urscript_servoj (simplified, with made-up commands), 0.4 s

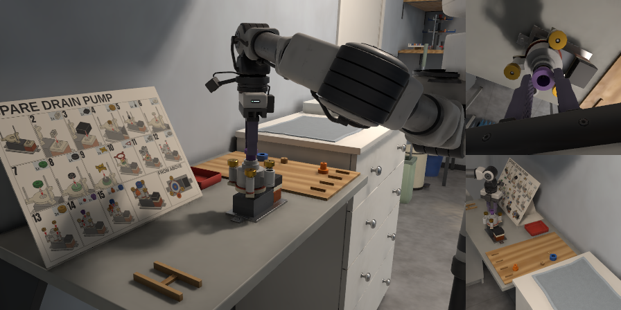R joints -67 105 71 123 68 97 101, 615 17 152, 0 0 -100, 34 -94 0, 28. Torso joints 614. Base. Camera 419 858 363, 26 -93 -26, -96 -27 1
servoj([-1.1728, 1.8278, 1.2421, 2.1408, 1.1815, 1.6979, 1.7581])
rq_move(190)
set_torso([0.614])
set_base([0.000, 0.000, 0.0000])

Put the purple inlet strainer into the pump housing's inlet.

servoj([-1.1732, 1.8116, 1.2675, 2.1572, 1.2072, 1.6817, 1.7528])
rq_move(213)
